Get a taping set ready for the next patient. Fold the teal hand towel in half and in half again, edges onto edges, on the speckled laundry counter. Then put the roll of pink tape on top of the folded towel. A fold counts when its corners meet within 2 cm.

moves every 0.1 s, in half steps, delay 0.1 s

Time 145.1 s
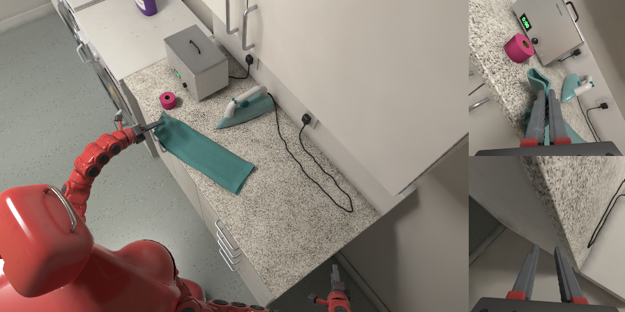C562 R594825306520566572505426567027e531786257 L424798452567535565555417487005e352796370

L515466488517522533500
L518468488520522532500
L519468486520520532500
L523464487521520533500
L524468485521518533500
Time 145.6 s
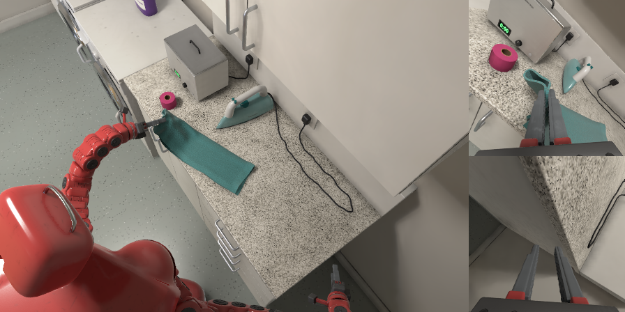C562 R594825306520566572505426567027e531786257 L429791450568543560570437466005e355788375

L528468483522516531500
L529468481522514531500
L533466479523512534500
L539466478523510534500
L549468470523508534500
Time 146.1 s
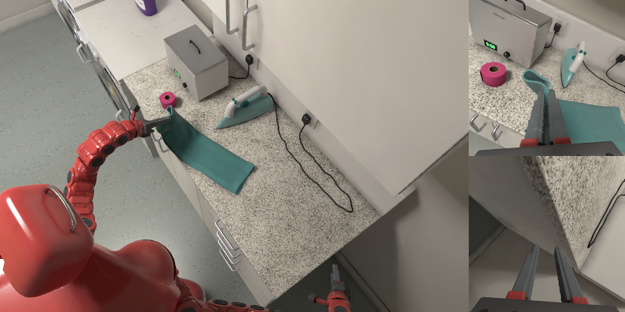C562 R594825306520566572505426567027e531786257 L436784446562550560578464448005e363780377

L556470465522504536500
L568470458521498538500
L576472454518492538500e627470474
L585476448513488535500e650480462
L585484443508484532500
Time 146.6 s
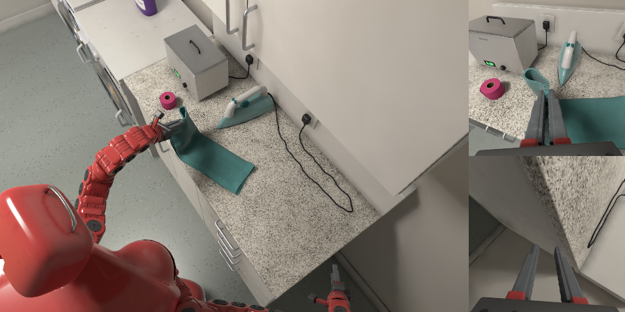C562 R594825306520566572505426567027e531786257 L452778437547555568583497445005e382772374

L584496441504482531500
L584504438499482531500
L585510436497484529500
L582524434496484528500
L577536433497488529500
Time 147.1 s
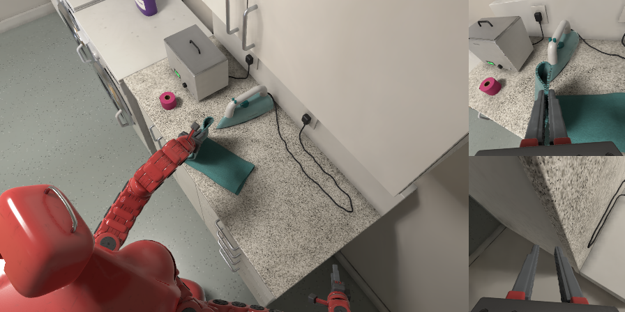C562 R594825306520566572505426567027e531786257 L472778425526564573588516455005e418766358

L576544432499492531500
L574552434502498530500e611482389
L571558436505502529500
L564556442509506527500
L555556450511508524500
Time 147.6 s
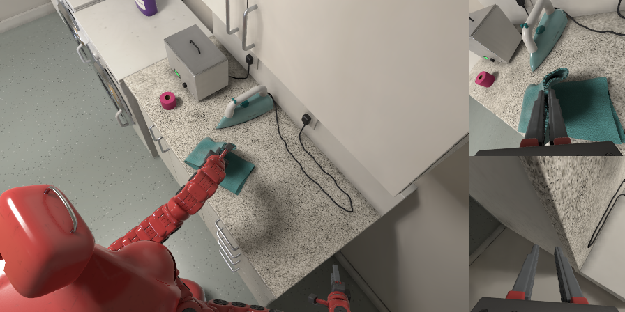C562 R594825306520566572505426567027e531786257 L490790410508568573584536458005e447762333

L545550460513510520500
L533546469512510518500
L521528478508508513500
hold
hold
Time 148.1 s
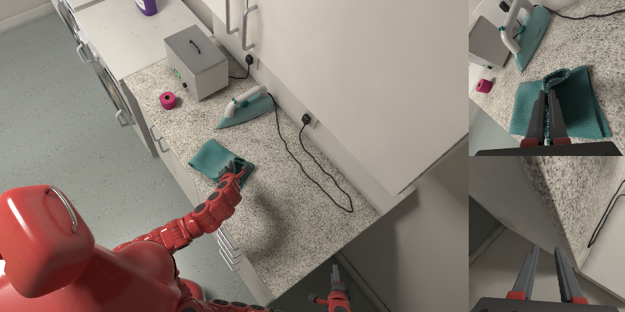C562 R594825306520566572505426567027e531786257 L499800403503562578575550457005e455767323

hold
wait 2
L496498499
L494498501
hold
hold
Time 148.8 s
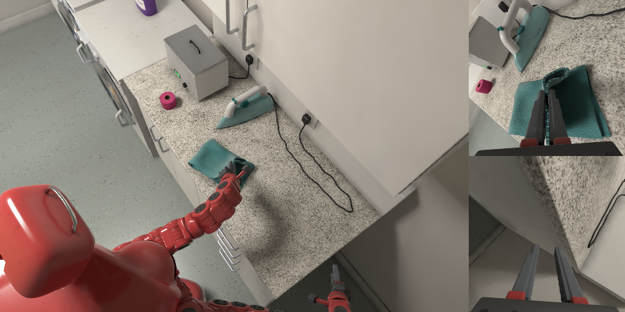C562 R594825306520566572505426567027e531786257 L499800403503562578575550457005e455767323

hold
L504504498505504503500
L512510496511508505500
L520520494516512508500
L527526491519514510500
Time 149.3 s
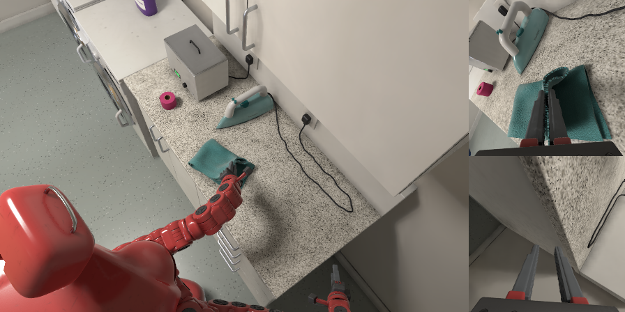C562 R594825306520566572505426567027e531786257 L500802403504559580572554457005e455769322

L530528491519516510500
L529528488518514509500
L520526487516512508500
L519526482513512509500
L513524480512510508500
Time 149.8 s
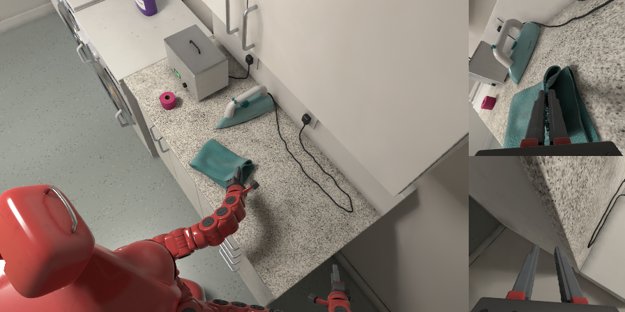C562 R594825306520566572505426567027e531786257 L507809401509548587563565458005e457777318

L509522479509510508500
L506518480506508506500
L506514480504506505500
hold
L500502493502502501500
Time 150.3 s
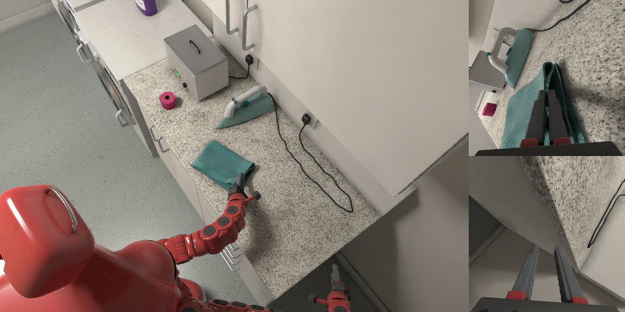C562 R594825306520566572505426567027e531786257 L509814397512544589557570458005e456783315

hold
L497498498
hold
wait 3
L498496499
hold
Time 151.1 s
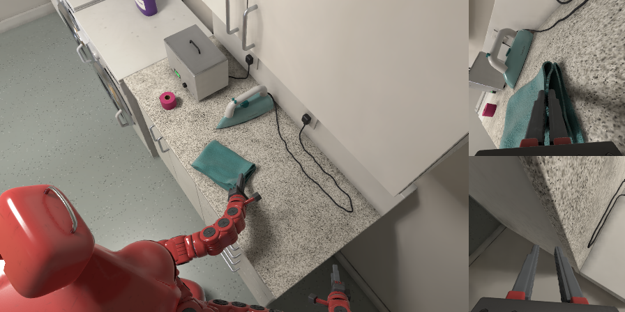C562 R594825306520566572505426567027e531786257 L509814396512544589557570458005e455784314

hold
hold
L500498493
L500498488
L502498487
L500498488
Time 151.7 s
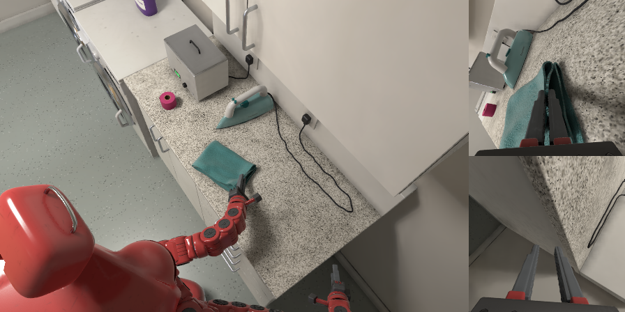C562 R594825306520566572505426567027e531786257 L510814395512544589557570458005e456784313

L499500490
L499500490
hold
hold
hold
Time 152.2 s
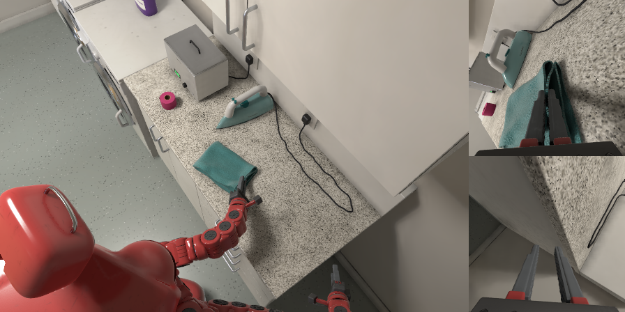C562 R594825306520566572505426567027e531786257 L510814394512544589557570458005e456784312

hold
hold
Le502504504
Le499514509
hold
Le502514511
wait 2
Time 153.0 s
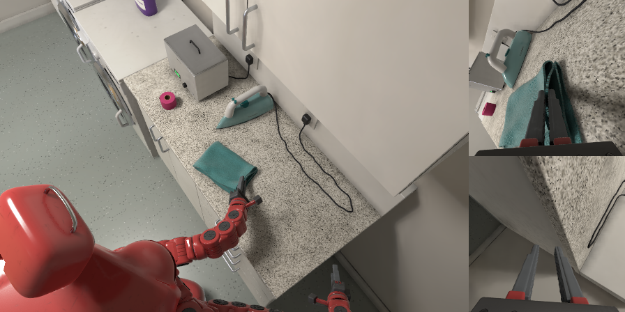C562 R594825306520566572505426567027e531786257 L510814394512544589557570458005e456787314

Le499502509
hold
R498498499
Le500488512
hold
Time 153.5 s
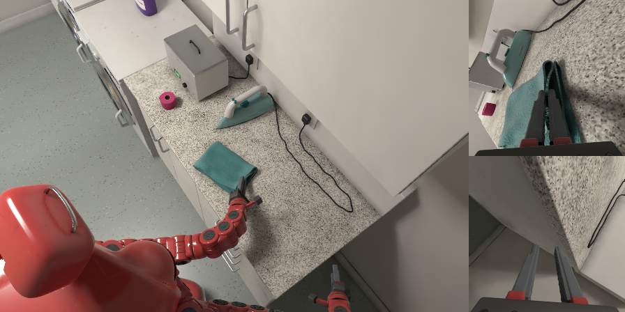C562 R594825306520566572505426567027e531786257 L510815394512544589557570458005e455788315

Le498480518
Le498476518
Le497472519
L494492501498500499500e496470521
L491484503497500498500e493472522
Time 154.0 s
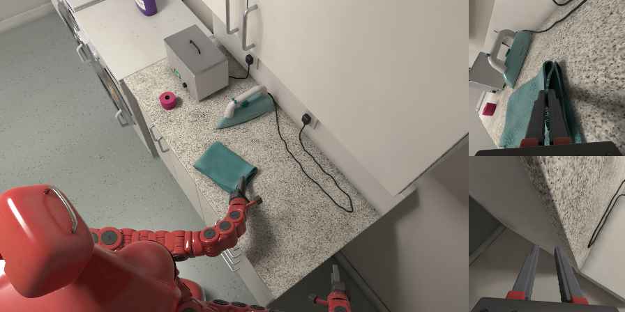C562 R594825306520566572505426567027e531786257 L510814394512543589557570458005e454785318

L483468508492498495500e486470522
L470444516485496490500e478454533
L456428524481492485500e469444540
L446422531479490484500e465444539
L443422536478488483500e470450535
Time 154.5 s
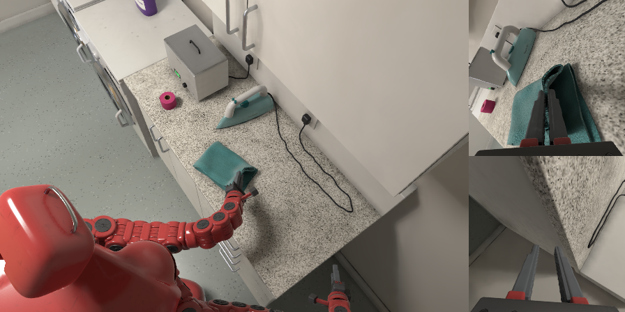C562 R594825306520566572505426567027e531786257 L506806396513550586562563454004e449777324

L440424540478488483500e477454535
L438430540478488483500
L435432544479488481500
L434436545482488481500e480466537
L437442542483490479500e479470536
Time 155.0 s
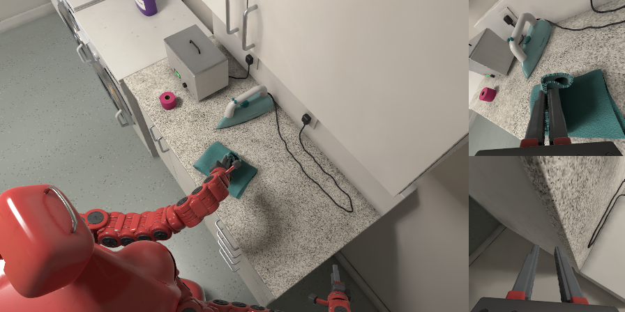C562 R594825306520566572505426567027e531786257 L493789406514562577574545450004e442766332

L454452530488492482500e481474528
L480472508494496491500
L510498485502500501500
L536522466506502509500
L551538455508502513500
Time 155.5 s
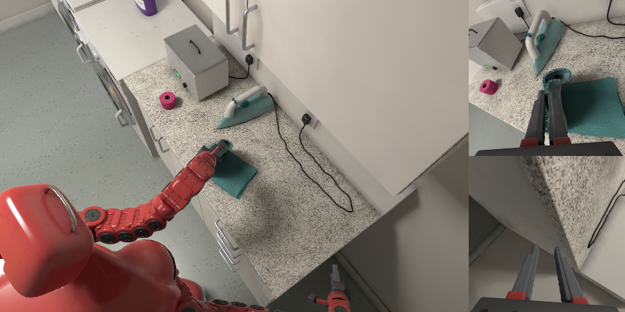C562 R594825306520566572505426567027e531786257 L485781411517567573580534451004e439761337

L556548451509504515500
L553552456509506515500
L546554459510506514500
L540550464510506511500
L535546468509508508500
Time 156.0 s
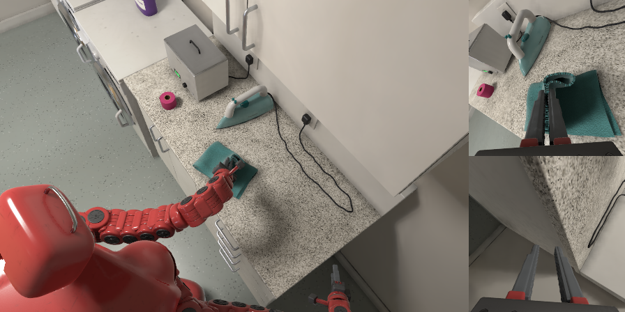C562 R594825306520566572505426567027e531786257 L497792401511563577574546452004e446764332

L525534476506506506500
L513520484
L502504494502502501500
L498496499
hold
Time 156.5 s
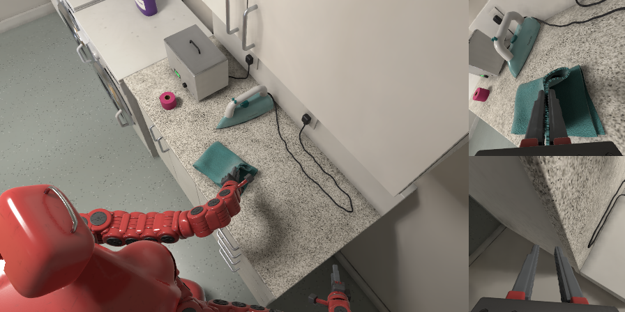C562 R594825306520566572505426567027e531786257 L503800397511560579570552451004e448767329

hold
hold
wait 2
L489484505498500499500
L481470511496498495500
L471452519491496492500
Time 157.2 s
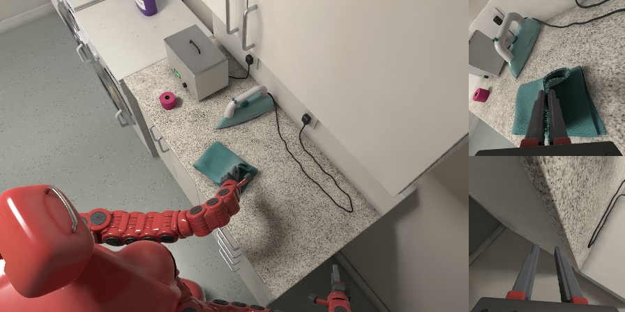C562 R594825306520566572505426567027e531786257 L502798397511560579571551451004e448767329

L464444522490494489500
L461440527490494489500e482474520
L462442525492496487500e483478518
L466446523493498488500e486480517
L468450520495498489500e487480516
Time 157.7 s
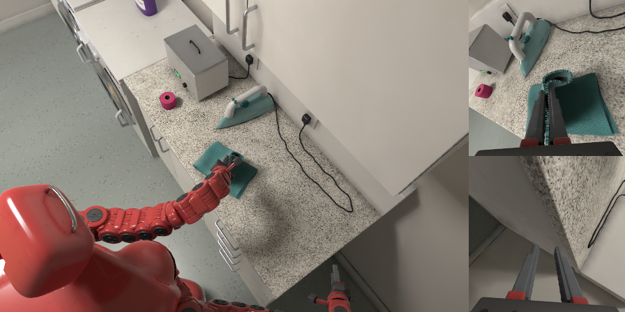C562 R594825306520566572505426567027e531786257 L495786403515565575576540450004e443762333

L471456519496498492500e497486512
L473462516496498492500e499490509
L482474510497498493500e502496504
hold
hold
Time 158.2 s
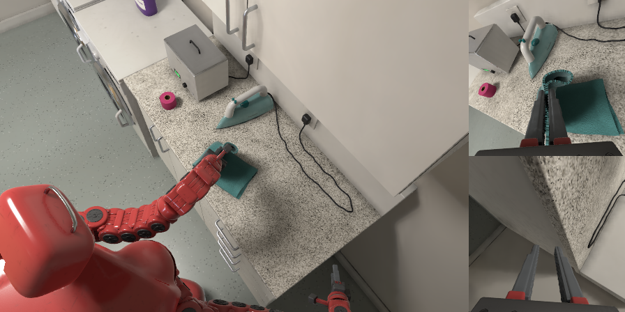C562 R594825306520566572505426567027e531786257 L489778407518566573579534449004e441759335

hold
L497496498
hold
hold
L498496499499500497500
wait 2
